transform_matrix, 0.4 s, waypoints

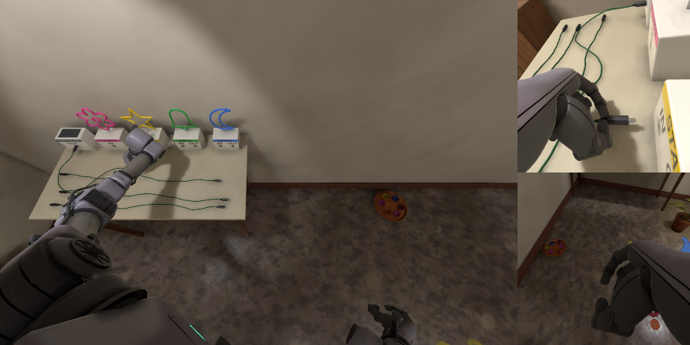R 332 -323 138, 31 33 -89, 40 -90 -19, 10, tips 16 29 108, 22 64 110, 5 43 74, -11 40 66, -27 38 60. L 255 761 30, 26 21 -94, 90 -42 15, 0, tips 15 -38 108, 21 -53 110, 5 -45 64, -12 -43 57, -28 -40 52. Base. Head 36 64. Camera 210 36 831, 35 26 -90, 59 -81 0
right matrix: 0.864 0.395 0.313 0.332 0.293 -0.899 0.326 -0.323 0.410 -0.190 -0.892 0.138; gripper: 0.010; thumb: 0.016 0.029 0.108; index: 0.022 0.064 0.110; middle: 0.005 0.043 0.074; ring: -0.011 0.040 0.066; little: -0.027 0.038 0.060
left matrix: 0.362 0.896 0.257 0.255 0.883 -0.418 0.214 0.761 0.300 0.149 -0.942 0.030; gripper: 0.000; thumb: 0.015 -0.038 0.108; index: 0.021 -0.053 0.110; middle: 0.005 -0.045 0.064; ring: -0.012 -0.043 0.057; little: -0.028 -0.040 0.052
base: 0.000 0.000 0.000
head: 0.625 1.118

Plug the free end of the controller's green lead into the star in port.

right matrix: 0.863 0.396 0.313 0.333 0.293 -0.898 0.327 -0.323 0.410 -0.190 -0.892 0.138; thumb: 0.015 0.028 0.109; index: 0.023 0.064 0.110; middle: 0.005 0.043 0.075; ring: -0.012 0.041 0.065; little: -0.027 0.037 0.059
left matrix: 0.362 0.892 0.270 0.278 0.872 -0.426 0.240 0.775 0.329 0.149 -0.933 0.029; thumb: 0.016 -0.042 0.107; index: 0.020 -0.049 0.107; middle: 0.005 -0.045 0.065; ring: -0.012 -0.043 0.058; little: -0.027 -0.040 0.052
head: 0.624 1.118
